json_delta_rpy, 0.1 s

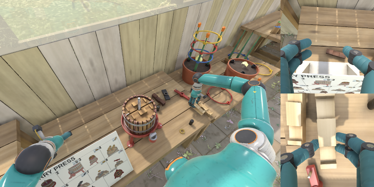R 423 -500 71, -25 0 -97, -5 100 1, 25, tips 0 -21 144, 12 21 146, -12 21 146. L 517 357 362, 65 0 -76, 0 -100 0, 57, tips 0 37 145, 12 -36 146, -12 -37 147. Base. Camera 136 176 905, 56 -35 -75, -54 -84 -1

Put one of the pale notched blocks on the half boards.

{"right": {"position": {"x": 0.4, "y": 1.6, "z": 1.9}, "rotation": {"roll": 0.0, "pitch": 0.2, "yaw": -1.7}, "grip": 0.08}}
